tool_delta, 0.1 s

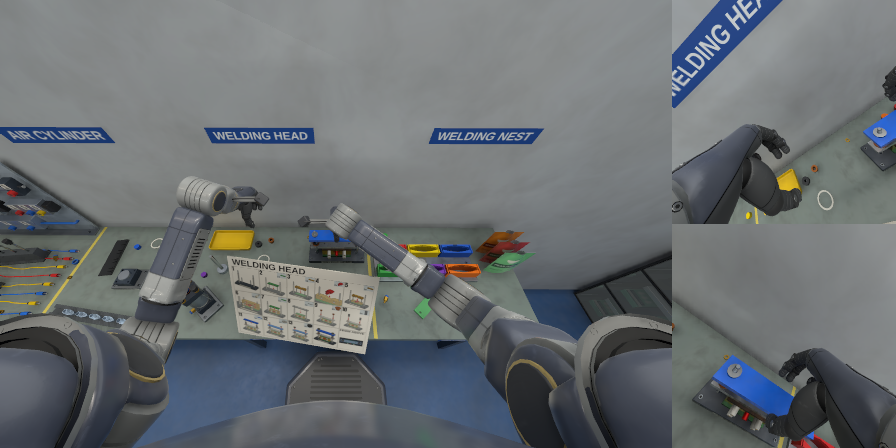R 3 640 428, 0 100 0, 0 0 100, 55, tips 15 12 124, 24 82 126, 6 82 125, -10 40 66, -21 39 59. L -246 537 415, 0 100 0, -1 0 -100, 52, tips 15 -13 124, 24 -80 126, 7 -80 125, -10 -40 66, -21 -39 60. Base. Head 0 54. Camera 821, 0 81 58, 100 0 0

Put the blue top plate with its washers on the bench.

R500499501500500500501t500499501i500500500m500500500r500500500l500500500 L500500500500500500501t500501500i500500500m500500500r500500500l500500500
